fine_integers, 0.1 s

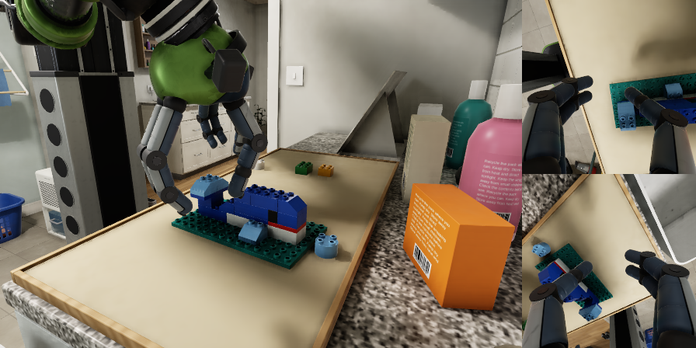R 603 -373 141, 0 0 -100, -52 -85 0, 43, tips 0 -31 145, 12 29 147, -12 30 146. L 462 -130 131, -3 25 -97, 94 -33 -11, 43, tips 0 30 145, 12 -29 146, -12 -30 147. Base. Camera 788 -609 251, -45 84 -30, 88 47 0
60296,-37312,14101,-30224,8529,-37,4348,0,-3099,14508,1151,2928,14662,-1152,2990,14639,46163,-12968,13055,-23829,-16733,-1818,4277,0,3008,14511,1151,-2930,14599,-1152,-3028,14680,0,0,0

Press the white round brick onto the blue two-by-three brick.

57448,-30385,13158,-30685,7219,-82,4364,0,-3119,14510,1151,2963,14668,-1152,2979,14633,43593,-5418,13721,-23415,-18146,-1592,4339,0,2947,14490,1151,-2965,14606,-1152,-3033,14678,1,-11,-3
